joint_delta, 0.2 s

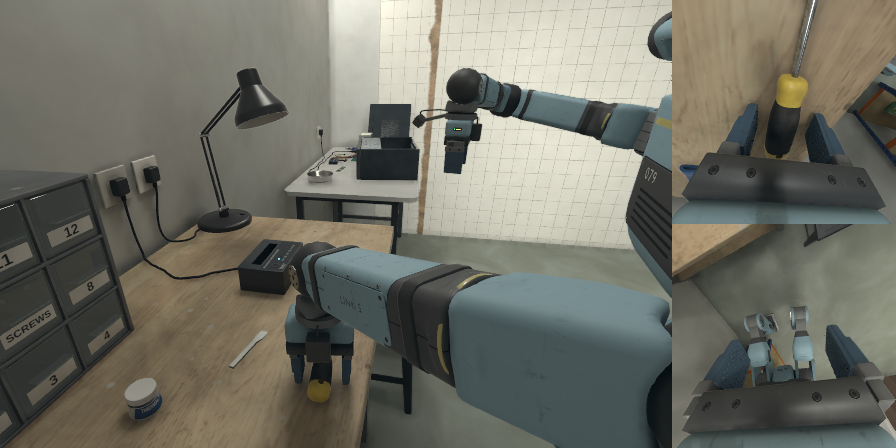R joints 99 33 -84 112 -79 97 -100, 498 -114 230, 0 0 -100, 0 -100 0, 94. L joints 97 57 -113 95 93 -73 -32, 610 411 20, -1 0 -100, -94 -35 1, 60. Torso joints 256. Camera 420 777 433, 38 -84 -39, -92 -40 -2

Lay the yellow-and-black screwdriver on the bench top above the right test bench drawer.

L500500500500500500500460
